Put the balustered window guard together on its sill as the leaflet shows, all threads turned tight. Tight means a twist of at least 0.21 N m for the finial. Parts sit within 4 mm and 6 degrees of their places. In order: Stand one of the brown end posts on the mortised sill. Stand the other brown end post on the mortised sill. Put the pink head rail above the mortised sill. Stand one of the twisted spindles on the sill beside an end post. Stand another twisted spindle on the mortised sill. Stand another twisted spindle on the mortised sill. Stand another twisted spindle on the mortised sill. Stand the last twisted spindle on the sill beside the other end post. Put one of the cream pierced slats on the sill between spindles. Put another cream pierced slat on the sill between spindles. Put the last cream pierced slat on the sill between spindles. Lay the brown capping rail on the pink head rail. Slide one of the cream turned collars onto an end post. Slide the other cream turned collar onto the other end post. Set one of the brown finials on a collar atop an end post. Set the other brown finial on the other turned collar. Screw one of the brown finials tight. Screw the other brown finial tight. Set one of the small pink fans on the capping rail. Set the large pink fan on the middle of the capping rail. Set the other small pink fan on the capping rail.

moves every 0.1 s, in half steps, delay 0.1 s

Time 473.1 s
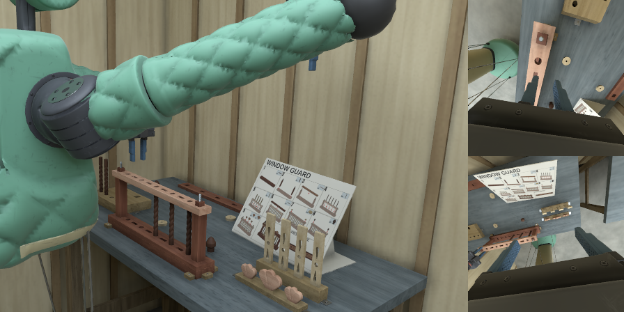C512 R545511588500600500566500425110e553476463 L422598660501600499575500567030e302518693

L440496590e428528469
L440504590
L442512590
L442518590
L442520589
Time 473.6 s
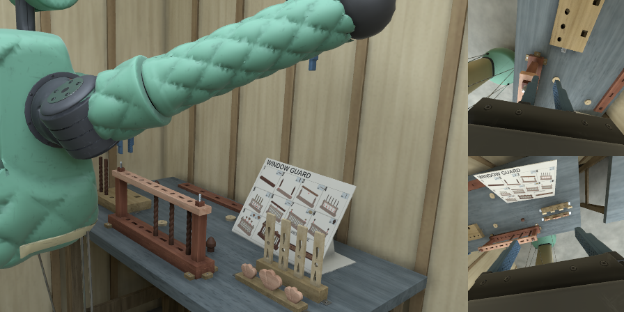C512 R545511588500600500566500425110e553476463 L406598685501600499575500567030e280527683

L443520587
L442520589
L440522588
L440522590
L443520585
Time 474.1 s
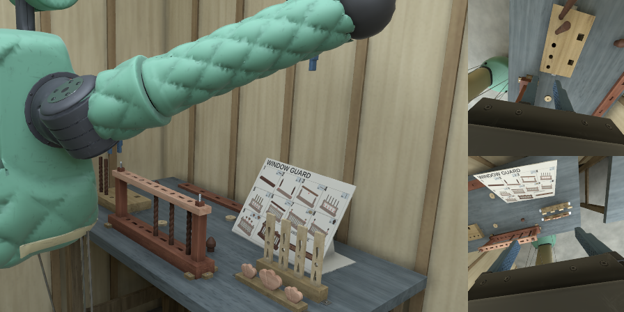C512 R545511588500600500566500425110e553476463 L389605711500600499575500567030e268534676

L448522578
L458524566
L473526540
L489522513
L498512499
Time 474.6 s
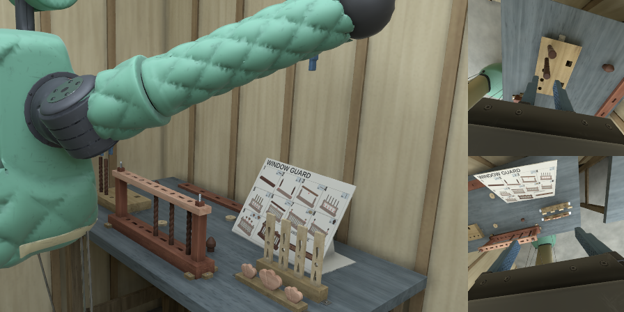C512 R545511588500600500566500425110e553476462 L377612730500600499575500567030e265535673

hold
hold
hold
hold
hold
L501504498
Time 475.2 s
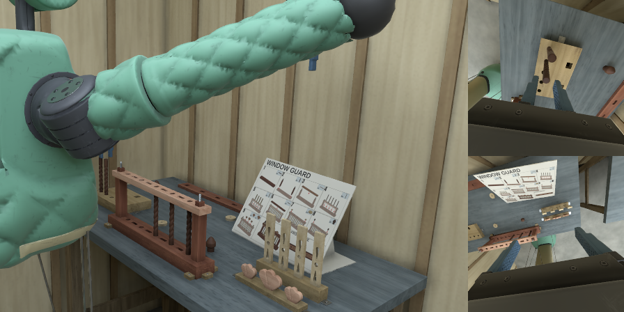C512 R545511588500600500566500425110e553476462 L377614730500600500574500567030e265536673

L499510497
L499512497
L499510497
hold
L499500496
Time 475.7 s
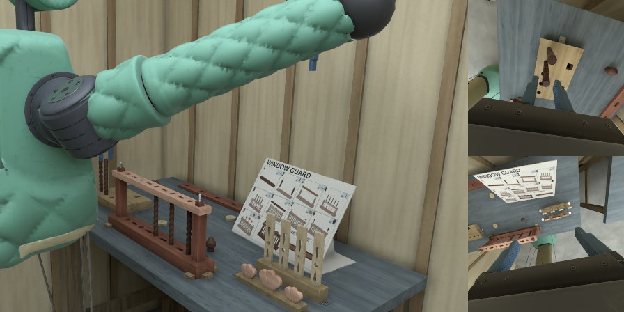C512 R545511588500600500566500425110e553476462 L377618731500600500574500567030e266536674

L501498496502500501470
hold
hold
hold
L499496497
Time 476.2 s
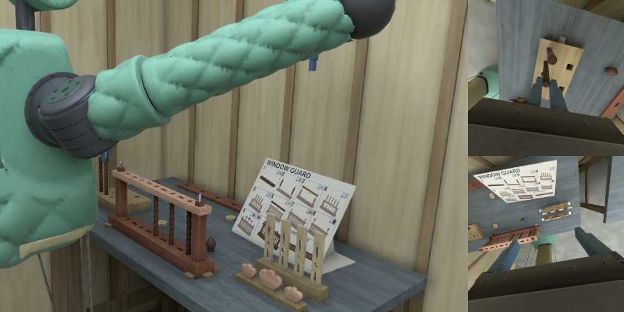C512 R545511588500600500566500425110e553476462 L377618731500600500574500567015e266536674

hold
L499494497
L499482496
L501466496
L502438492
L507418483
L521412461
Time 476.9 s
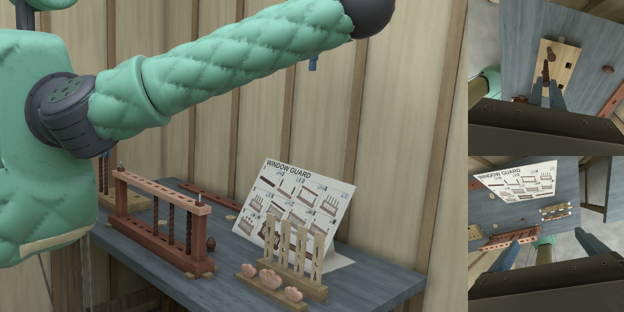C512 R545511588500600500566500425110e553476462 L377609730500600501574500567014e264535673

L534416440
L545422426
L548426421
L546430422
L545428420
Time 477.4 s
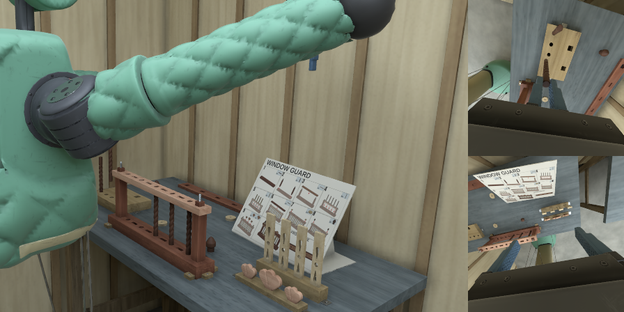C512 R545511588500600500566500425110e553476463 L387588713500600501574499567014e267533675

L545428420e538474527
Re502498513 L547428420e541466530
L544430422e545464529
L549422413e550460533
L548424415e557452533
